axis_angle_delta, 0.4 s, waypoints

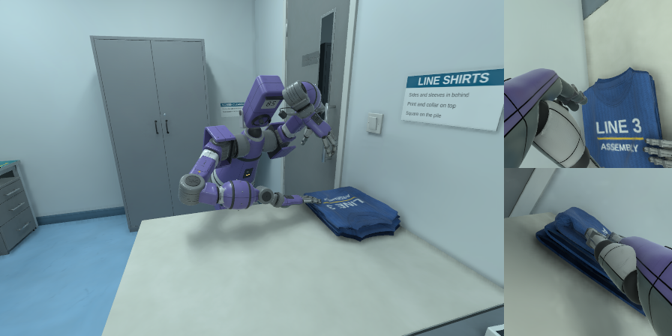R 427 30 802, 13 42 -90, 28 85 44, 30, tips 55 104 74, 27 143 97, 4 153 102, -18 145 97. L 512 15 1128, -35 37 -86, -92 -30 24, 96, tips 15 12 123, 21 -106 124, 4 -106 126, -12 -107 121. Base. Camera 1126 -679 1334, -80 52 -30, 55 83 -2

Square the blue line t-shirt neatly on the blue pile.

right position: -0.1 -0.3 -1.8; rotation: -0.95 0.31 0.03 1.5; gripper: 2.9; thumb: 0.1 0.0 0.0; index: 0.0 -0.1 0.1; middle: 0.0 0.0 0.0; ring: 0.0 0.0 0.0
left position: 0.0 0.0 0.0; thumb: 0.0 0.0 0.0; index: 0.0 0.1 0.0; middle: 0.0 0.0 0.0; ring: 0.0 0.0 0.1
